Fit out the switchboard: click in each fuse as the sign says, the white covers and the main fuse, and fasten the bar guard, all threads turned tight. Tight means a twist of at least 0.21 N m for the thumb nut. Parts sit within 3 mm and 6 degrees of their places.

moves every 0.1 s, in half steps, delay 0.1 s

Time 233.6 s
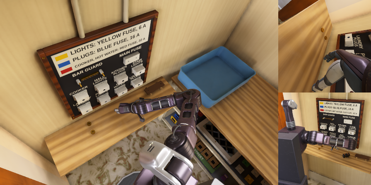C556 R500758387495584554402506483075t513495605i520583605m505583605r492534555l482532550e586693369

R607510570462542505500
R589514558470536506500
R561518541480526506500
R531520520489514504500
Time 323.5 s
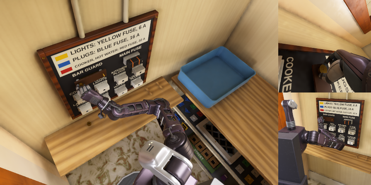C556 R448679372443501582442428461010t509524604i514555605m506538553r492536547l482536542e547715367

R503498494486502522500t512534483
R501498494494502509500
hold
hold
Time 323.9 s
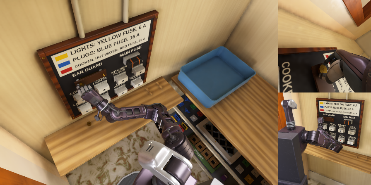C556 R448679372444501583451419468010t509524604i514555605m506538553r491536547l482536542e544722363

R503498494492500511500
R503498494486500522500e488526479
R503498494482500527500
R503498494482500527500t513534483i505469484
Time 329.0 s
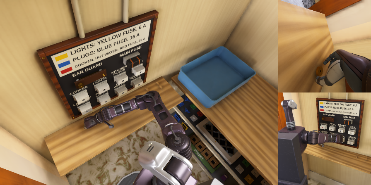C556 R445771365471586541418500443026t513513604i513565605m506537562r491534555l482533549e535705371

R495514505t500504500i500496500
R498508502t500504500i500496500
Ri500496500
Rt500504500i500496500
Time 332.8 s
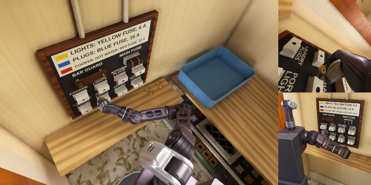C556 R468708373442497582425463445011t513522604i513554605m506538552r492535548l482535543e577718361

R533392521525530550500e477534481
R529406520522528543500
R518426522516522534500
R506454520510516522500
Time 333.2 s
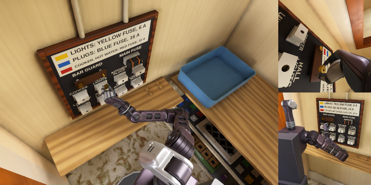C556 R476685378465466587430447451011t513522604i513554605m506538552r492535548l482535543e574725357

R497478514
R495494507
R495500503
hold
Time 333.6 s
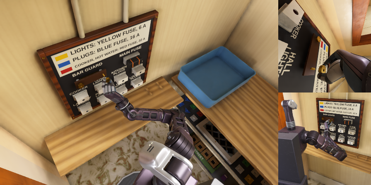C556 R477679382475460588432443454011t513522604i513554605m506538552r492535548l482535543e569727357

hold
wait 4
R498498500
R495500503
R493500505
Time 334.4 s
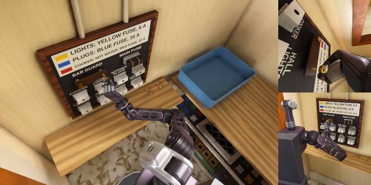C556 R477679382474460588432443454011t513522604i513554605m506538552r492535548l482535543e569727357

R491500506502500500500
R491500506
R491500506
R493500505
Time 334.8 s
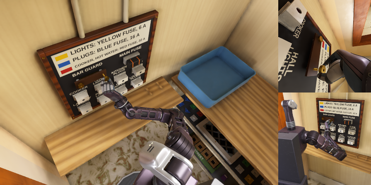C556 R475679384475459588432443454011t513522604i513554605m506538552r492535548l482535543e568727357

R493498505
R495498503
R495498503
R495500505
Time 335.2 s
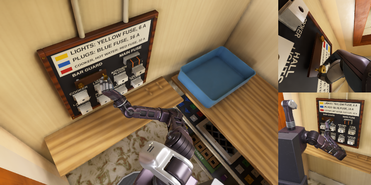C556 R474679385475459588432443453011t513522604i513554605m506538552r492535548l482535543e567727358

R493500507
R493500507
R493498507
R493498505
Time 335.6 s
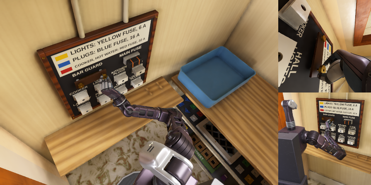C556 R473679387475459588432443454011t513522604i513554605m506538552r492535548l482535543e565727358

hold
hold
R496500501489500516500
R494498501475500532500
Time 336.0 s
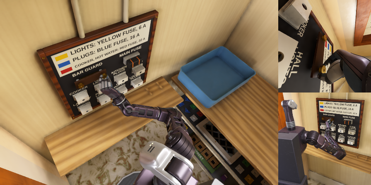C556 R472679388475459588432443454012t513522604i513554605m506538552r492535548l482535543e565727358

R492496500464500548500e435540467
R494494501458500559500
R494494501457500565500
R494494501457500563500
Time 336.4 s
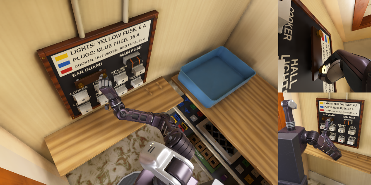C556 R472679388485473595454417469012t512522604i513554605m506538552r492535548l482535543e553734352

R496496501463502552500
R496496501472500537500
R497498504486500522500
R497500504494500509500
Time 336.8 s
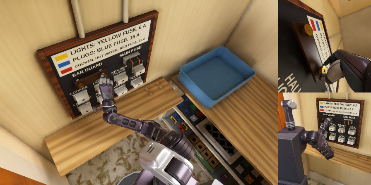C556 R472679388491494599489401493012t511522604i513554605m506538552r492535548l482535543e537739342

Rt505527490i504477490r500501499
hold
hold
R498506502t503514496i501488496
R498512502t499500500i499500500r500499500
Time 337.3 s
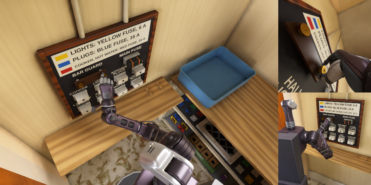C556 R472679388492496600493400495012t511522604i515554605m506538552r492536547l482535543e536740341

R500522500t499497500i499502500
R504530501t499494500i499502500
R514528503502496492500t500488500i500505499m500499502r500500501l500500501
R523522507503492486500t501491500i500501499m500499505r500500503l500499503
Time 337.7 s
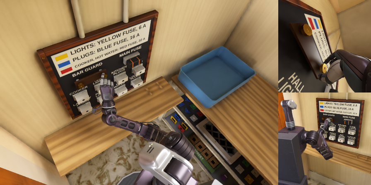C556 R472682387491495599493400494019t511520604i513566606m506538552r492535547l482535543e538740340

R527518507503490484500r500499503
R525518507503490484500i499491500m500500505r500499506l501498504
R516518503503490484500t501500501i499488500m499500505l500500503
R504516501503488482500i501487500m499500505
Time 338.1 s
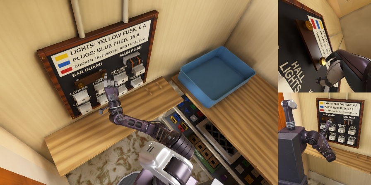C556 R477685389484494599484402491032t511512604i512576605m506537557r492534551l482534546e549741343

R494512499505488483500i502488500r500500502l500500501e541484522
R486510499505488483500l500500501
R480506496505488483500r500500501l501499502
R474504495504488480500i502499500l500500501
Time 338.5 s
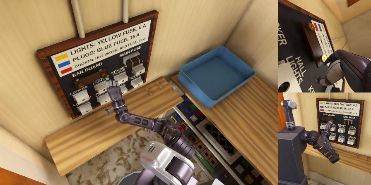C556 R478687389476493597474404486025t512512605i512562605m505537562r492534555l482533549e557738347

R473498495504488480500i502504501
R474494497503488482500i501508501
R480488498505488483500i500513502
R490484500505490483500i500514502l501499500
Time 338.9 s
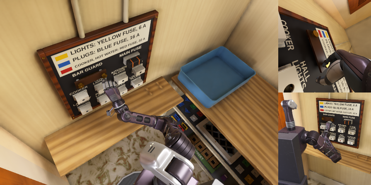C556 R473687388467493594464409481021t512512605i514555604m505537562r492534555l482533550e560735350

R502482498505490483500i499513501
R510484500505488485500i499513501
R515484505505488485500i498510500
R521486508503490484500
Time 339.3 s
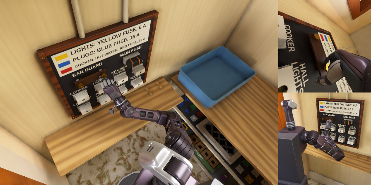C556 R472684388459494591455415474028t512512605i514569606m505537562r492534555l482532550e565729356

R523490509503490484500i499498500
R524492511505488485500i499495500
R524498515505488485500i499492500
R520502514505488483500i500490500
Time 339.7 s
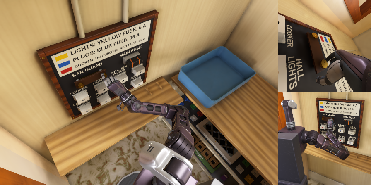C556 R477682390451496587448421468032t512512605i512576605m505537562r492534555l482532550e575720361

R514506511503490482500i500488500
R509510508503490484500i501487500
R500516502502494490500i502488500
R491518496i503490499
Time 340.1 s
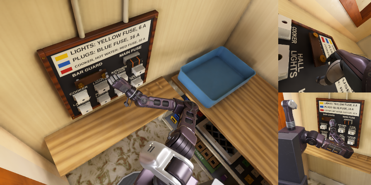C556 R480682393445499583442428461029t512512605i511570605m505537562r492534555l482532550e584711363

R480518488
R474516485i502498500
R471510484i501503501e481510504
R472504484i500508502
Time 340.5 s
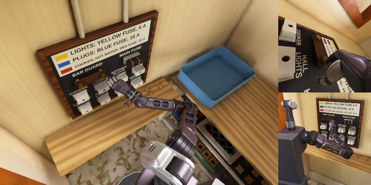C556 R478686391444500583442429461022t512512605i513556603m505537562r492534555l482532550e583713362

R476496487i500512502
R480490490i499514502
R489486494i499515501
R498484498i498513500
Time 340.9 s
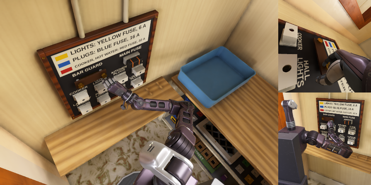C556 R474686389444500583441429460024t512512605i514560605m505537562r492534555l482532550e579714363

R507482503i498509500
R511484506i499501500
R517488509i499497500
R518492512i500494500
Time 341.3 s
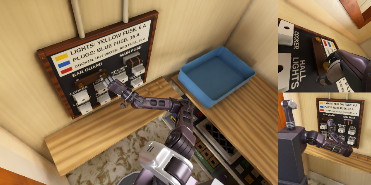C556 R475683390444500583441429460031t512512605i513575605m505537562r492534555l482532550e579711365

R520496512i500492500
R518502512i500489500
R515510509500500500500i500488500
R507516505i501487500
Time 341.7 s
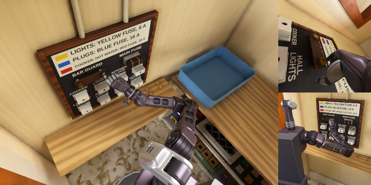C556 R479681392444500583442429460032t512512605i512575605m505537562r492534555l482532550e583709364

R496520499i502488500
R489520494
R482520488i502494500
R474516485i502498500
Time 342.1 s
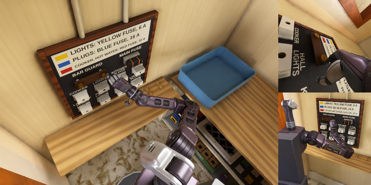C556 R480684393444500583442429460025t512512605i512562605m505537562r492534555l482532550e584711363

R471510482i502503500
R471504482i501508501
R474498485i500512502
R482492490i499514502
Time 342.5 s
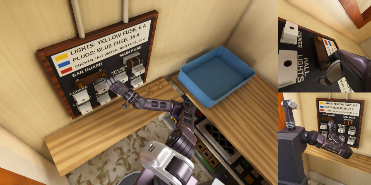C556 R476686390444500583442429460021t512512605i514554604m505537562r492534555l482532550e580715362

R491486494i499515501
R498484498i498511500
R506482501i498509500
R511486504
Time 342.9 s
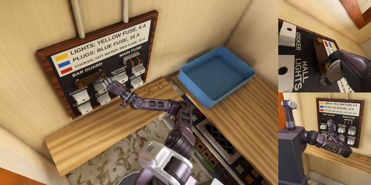C556 R473684389444500583442429460029t512512605i514570605m505537562r492534555l482532550e578714364

R517488509i499500500e522476504
R520492512i499497500
R520496514i499494500
R518502512i499491500
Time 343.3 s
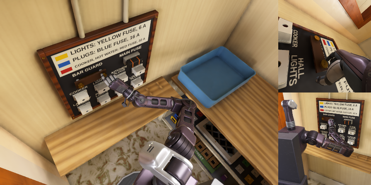C556 R476682391443500582442429460032t512512605i513577605m505537562r492534555l482532550e581710365

R513508509i500489500
R507514505i501488500
R498518500i502488500
R489520494i503489500
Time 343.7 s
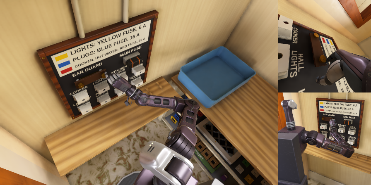C556 R480682393444500583442429460030t512512605i510572605m505537562r492534555l482532550e584709363

R480522488i503491500
R473520482
R469512482i502502501
R471504482i501507501
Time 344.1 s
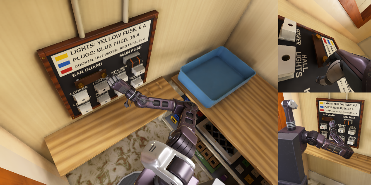C556 R478686392444500583442429460022t512512605i513556604m505537562r492534555l482532550e582713362

R476496487i500512502
R482492490i499514502
R489492494i498514501
Ri498511500
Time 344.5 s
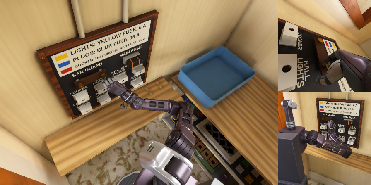C556 R473686389444500583441429460025t512512605i514562605m505537562r492534555l482532550e578714363

hold
Ri499498500
Ri500495500
R501496496
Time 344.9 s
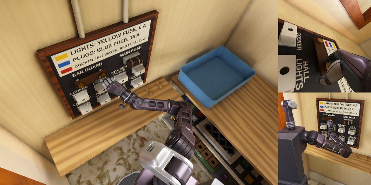C556 R473685389444500583442429460030t512512605i512572605m505537562r492534555l482532550e578714363

R503490494
R509486498i500497500
R514484503
R517484509
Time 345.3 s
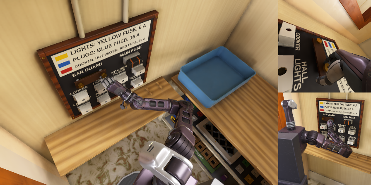C556 R474684389443500582441429460028t512512605i513568606m505537562r492534555l482532550e578713364

R522486514i498496499
R526492515i498493499
R524498515i498489499
R518506512i500486499
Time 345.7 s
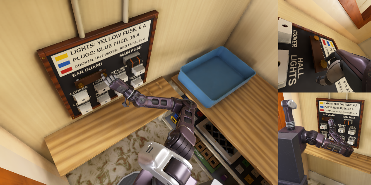C556 R477681391443500582442430460032t512512605i512575605m505537562r492534555l482532550e582710364

R511512508i502486500
R502518502i502489500e507504495
R493518495i502493500
R485516491
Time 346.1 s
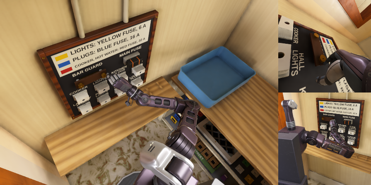C556 R480683393444500583442429460025t512512605i512562605m505537562r492534555l482532550e585710363

R480514488i501500500
R476510485i500503501
R475506483i500507501
R475500483i500510501
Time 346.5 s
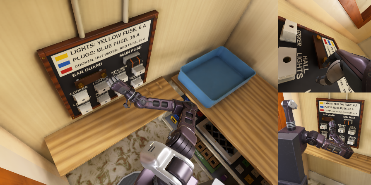C556 R478686391444500583442429460022t512512605i513556604m505537562r492534555l482532550e582713363

R478492486i499512501
R485486491i499514501
R494484497i499513501
R504484501i499511500
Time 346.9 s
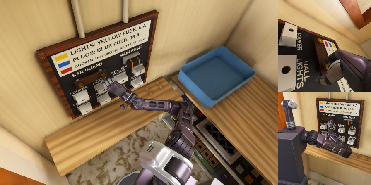C556 R473685389444500583441429460025t512512605i514562605m505537562r492534555l482532550e578714363

R511482506
R515486509i499502500
R518490512i499498500
R520494512i499495501
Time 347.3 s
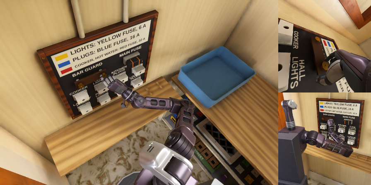C556 R475682390444500583442429460032t512512605i513575605m505537562r492534555l482532550e580711364

R518500512i499492501
R515506509i500489501
R511512506i501487500
R504516503i502486500
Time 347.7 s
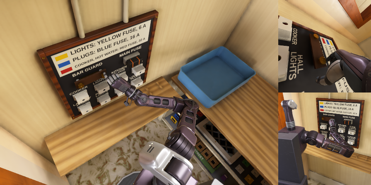C556 R479682392444500583442429460032t512512605i511576605m505537562r492534555l482532550e584709364

R494518497i502487499
R485520491i502490499
R478520486i502493499
R471518480i502495500
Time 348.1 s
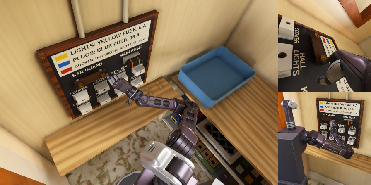C556 R480684393444499583442429460026t512512605i511564605m505537562r492534555l482532550e584712362

R467508481i502500501e483508505
R473500482i501506502e482500507
R480494488i500509502
R487488491i499512501
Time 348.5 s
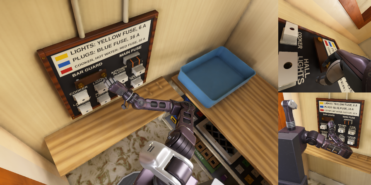C556 R475686390444500583442429460021t512512605i514555604m505537562r492534555l482532550e580714363

R495486495i499510500
R504484499i499508500
R511482504i498508500
R507480503
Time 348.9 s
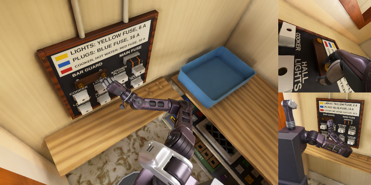C556 R473684389443500582441429460028t512512605i514568605m505537562r492534555l482532550e578713364

R494478497
R487480491i498497500
R485486491i500496500
Ri500496500
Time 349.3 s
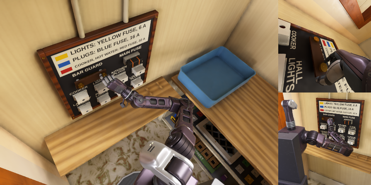C556 R474680389444500583441429460029t512512605i512571605m505537562r492534555l482532550e578710366

Ri501497500
R498498498
hold
hold
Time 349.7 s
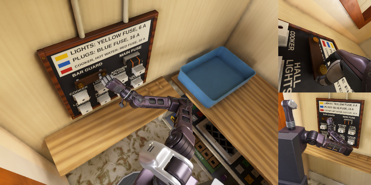C556 R472679389444500583441429460028t512512605i513567605m505537562r492534555l482532550e576710366

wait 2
Rt500505499i500495500
R498498498
Ri500495500
R498498500t500504500i500495500
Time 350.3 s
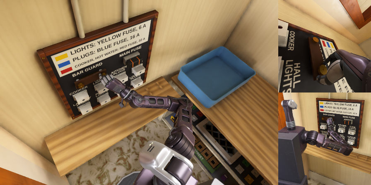C556 R472679389444500583442429460022t512516604i513563605m505537562r492534555l482532550e576710366

Ri500495500
R500498498t500503500i500495500
Rt500504500i500495500
Rt500504500i500495500
